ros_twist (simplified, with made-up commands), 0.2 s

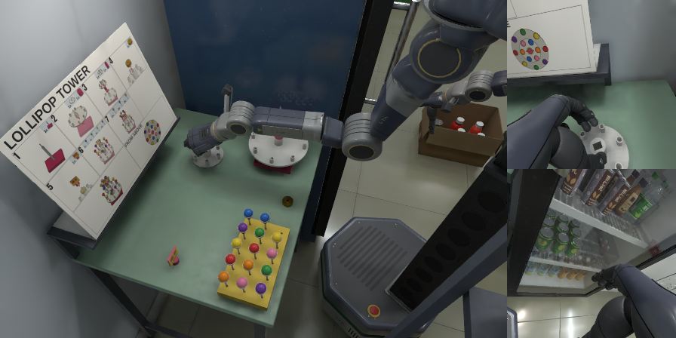R 201 -199 810, 0 0 -100, 100 0 0, 96, tips 15 -12 123, 21 106 124, 4 106 125, -13 107 122, -28 104 102. L 565 430 863, 35 -24 -91, -57 -82 0, 39, tips 15 -20 125, 24 -74 126, 6 -74 126, -10 -40 66, -21 -39 60. Base. Camera -102 799 1652, 48 -41 -78, -66 -75 -1

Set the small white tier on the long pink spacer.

right_twist: {linear: {x: 0.000, y: 0.000, z: 0.000}, angular: {x: 0.00, y: 0.00, z: 0.00}}
right_gripper: {position: 0.096}
right_thumb: {thumb_x: 0.000, thumb_y: 0.000, thumb_z: 0.000}
right_index: {index_x: 0.000, index_y: 0.000, index_z: 0.000}
right_middle: {middle_x: 0.000, middle_y: 0.000, middle_z: 0.000}
right_ring: {ring_x: 0.000, ring_y: 0.000, ring_z: 0.000}
right_little: {little_x: 0.000, little_y: 0.000, little_z: 0.000}
left_twist: {linear: {x: 0.002, y: -0.002, z: -0.008}, angular: {x: 0.00, y: 0.00, z: 0.00}}
left_gripper: {position: 0.039}
left_thumb: {thumb_x: 0.000, thumb_y: 0.000, thumb_z: 0.000}
left_index: {index_x: 0.000, index_y: 0.000, index_z: 0.000}
left_middle: {middle_x: 0.000, middle_y: 0.000, middle_z: 0.000}
left_ring: {ring_x: 0.000, ring_y: 0.000, ring_z: 0.000}
left_little: {little_x: 0.000, little_y: 0.000, little_z: 0.000}
cmd_vel: {linear: {x: 0.000, y: 0.000}, angular: {z: 0.00}}
